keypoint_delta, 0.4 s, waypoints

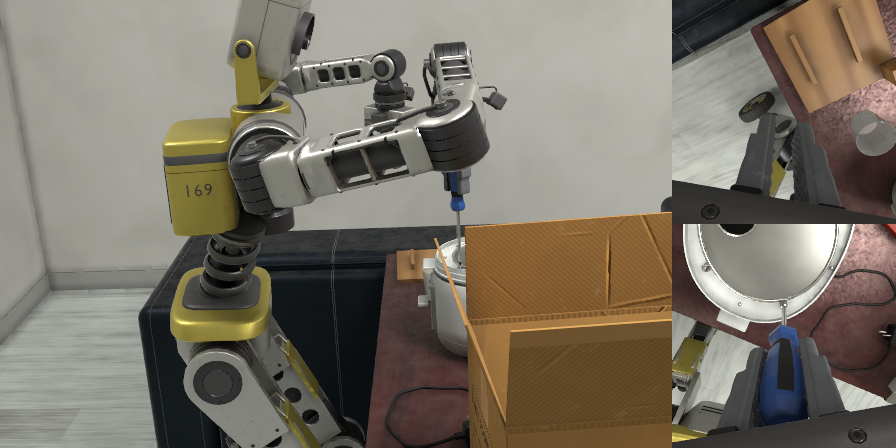R 171 495 1568, 2 100 -3, 56 -3 -83, 24. L 83 575 2014, -1 100 0, 72 0 -70, 15. Base. Camera 817, -2 33 94, 100 7 0

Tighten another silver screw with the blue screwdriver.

R506505484521498497467502530 L501500500 B500500500
